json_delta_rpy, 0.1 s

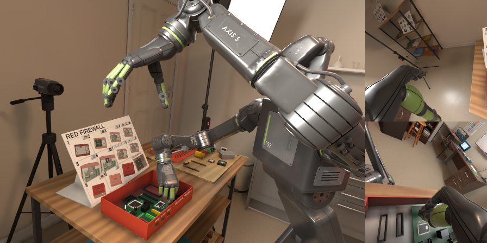R 420 -141 52, 0 0 -100, -18 98 0, 0, tips 13 42 124, 23 47 124, 6 52 125, -10 42 60, -21 41 54. L 579 120 478, 0 0 -100, -100 0 0, 96, tips 15 12 123, 21 -106 124, 4 -106 125, -13 -107 122, -28 -104 102. Base. Camera 610 605 568, -26 -93 -25, -97 24 11

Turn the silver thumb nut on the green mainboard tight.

{"right": {"position": {"x": 0.6, "y": 0.5, "z": -3.0}, "rotation": {"roll": 0.0, "pitch": 0.0, "yaw": 2.9}, "middle": {"middle_x": 0.0, "middle_y": 1.1, "middle_z": -0.6}}, "left": {"position": {"x": 0.2, "y": 0.6, "z": -0.1}}}
